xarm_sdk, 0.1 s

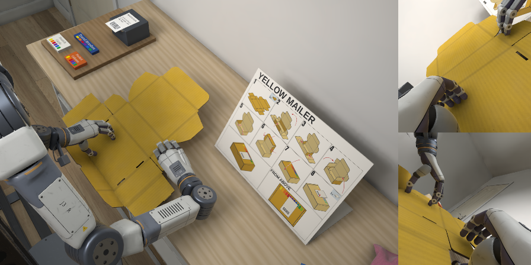R 428 -153 909, 27 72 -63, -16 68 71, 42, tips 15 19 124, 21 75 125, 4 76 125, -12 76 122, -27 78 109. L 306 33 879, 38 -1 -92, -92 -5 -38, 62, tips 15 -10 125, 21 -86 125, 4 -87 126, -12 -87 122, -28 -89 109. Base. Camera 72 -798 1907, 38 51 -77, 80 -60 0
right.set_servo_cartesian([427.8, -152.6, 909.2, 131.6, 17.5, 174.2])
right.set_gripper_position(371)
right.move_thumb(15.0, 18.5, 124.3)
right.move_index(21.1, 75.2, 125.4)
right.move_middle(4.2, 75.7, 125.4)
right.move_ring(-12.4, 76.1, 121.8)
right.move_little(-27.2, 78.2, 109.4)
left.set_servo_cartesian([306.0, 33.2, 879.4, -157.6, -1.5, -87.6])
left.set_gripper_position(548)
left.move_thumb(15.0, -9.9, 124.8)
left.move_index(21.0, -86.2, 125.5)
left.move_middle(3.8, -87.5, 125.5)
left.move_ring(-12.4, -87.2, 121.7)
left.move_little(-27.5, -89.3, 109.1)
base.move(0.0, 0.0, 0.0)

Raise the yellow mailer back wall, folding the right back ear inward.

right.set_servo_cartesian([429.6, -150.2, 907.2, 131.7, 17.2, 174.2])
right.set_gripper_position(372)
right.move_thumb(15.1, 18.3, 124.4)
right.move_index(21.1, 74.6, 125.6)
right.move_ring(-12.4, 76.4, 121.7)
right.move_little(-27.1, 78.1, 109.4)
left.set_servo_cartesian([308.7, 36.0, 865.8, -158.0, -1.0, -87.5])
left.set_gripper_position(615)
left.move_thumb(14.0, -1.3, 124.0)
left.move_index(21.1, -86.5, 125.5)
left.move_middle(3.7, -88.3, 127.0)
left.move_ring(-12.5, -87.1, 121.7)
left.move_little(-27.5, -89.2, 109.1)
base.move(0.0, 0.1, 0.0)
